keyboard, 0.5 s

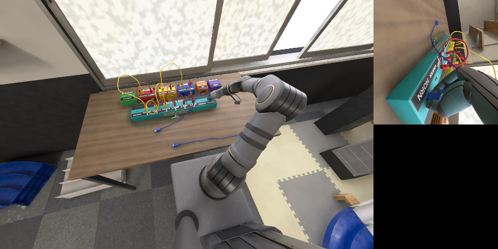R 150 569 548, -17 87 47, -98 -9 -19, 2, tips 10 30 103, 13 52 105, 6 38 53. Base. Camera 625, 0 85 53, 100 0 0

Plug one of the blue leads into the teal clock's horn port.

> r6 s2 z7 thumb -5 -31 12 index -5 32 13
